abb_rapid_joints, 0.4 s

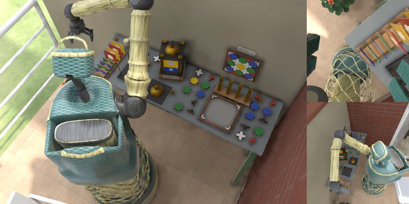R joints 142 14 55 111 -43 -63 -111, 579 86 272, 0 0 -100, 0 -100 0, 112. Torso joints 617. Base. Camera -717 -359 1678, 50 2 -87, -7 -100 -6
MoveAbsJ [142.4,13.7,55.4,111.1,-43.1,-62.8,-110.7], vmax, fine, tool0;
g_MoveTo 111.9;
Set_torso [616.7];
Set_base [0.0,0.0,0.0];

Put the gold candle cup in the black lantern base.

MoveAbsJ [142.4,13.6,55.4,111.1,-43.2,-62.8,-110.6], vmax, fine, tool0;
Set_base [-1.6,0.2,-13.0];
